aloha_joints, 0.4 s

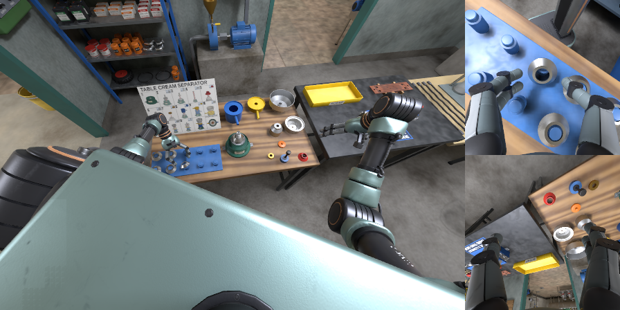R joints 31 5 91 7 -106 -94, 608 -261 307, 27 3 -96, -9 100 0, 126, tips 0 -75 146, 12 74 147, -12 74 147. L joints 13 33 50 53 -97 -52, 351 425 64, -30 -47 -83, -88 48 5, 62, tips 0 40 146, 12 -39 146, -12 -40 147. Torso joints 862. Base. Camera 113 24 843, 42 17 -89, 37 -93 0
[0.231, 0.570, 0.866, 0.923, -1.699, -0.905, 0.49, 0.000, 0.040, 0.146, 0.012, -0.039, 0.146, -0.012, -0.040, 0.147, 0.534, 0.090, 1.595, 0.120, -1.854, -1.649, 1.00, 0.000, -0.075, 0.146, 0.012, 0.074, 0.147, -0.012, 0.074, 0.147, 0.862, 0.000, 0.000, 0.000]

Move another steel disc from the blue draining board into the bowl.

[0.229, 0.565, 0.861, 0.918, -1.690, -0.908, 0.50, 0.000, 0.040, 0.146, 0.012, -0.039, 0.147, -0.012, -0.040, 0.147, 0.534, 0.090, 1.595, 0.120, -1.854, -1.649, 1.00, 0.000, -0.075, 0.146, 0.012, 0.074, 0.147, -0.012, 0.074, 0.147, 0.862, 0.000, 0.000, 0.000]
